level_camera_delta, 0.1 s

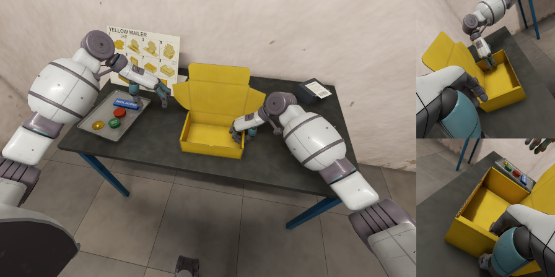R 157 709 499, 6 100 -1, -97 6 21, 4, tips 21 50 152, 30 73 153, 5 75 151. L -223 535 556, 1 100 0, -100 1 -4, 74, tips 21 -11 153, 30 -106 155, 5 -105 155. Base. Head 11 54. Camera 1518, 0 81 58, 100 0 0

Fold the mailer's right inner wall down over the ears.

R500500500500500500496t505527488i500485494m501491496 L500500500500500500501t500500500i500500500m500500500 B519533500
